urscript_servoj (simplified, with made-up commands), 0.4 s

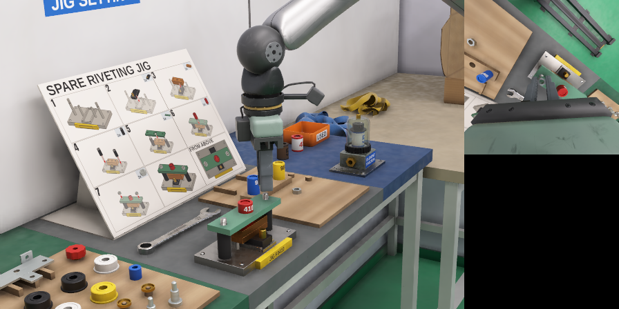R joints -22 46 39 82 -30 63 -154, 454 432 101, -1 0 -100, -64 77 1, 16. Torso joints 514. Camera -113 1349 495, 54 -78 -30, -83 -56 -4
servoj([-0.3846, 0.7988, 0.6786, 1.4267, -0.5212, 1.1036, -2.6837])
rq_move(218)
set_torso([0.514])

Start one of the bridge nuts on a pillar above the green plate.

servoj([-0.3839, 0.8011, 0.6759, 1.4300, -0.5228, 1.0968, -2.6797])
rq_move(254)
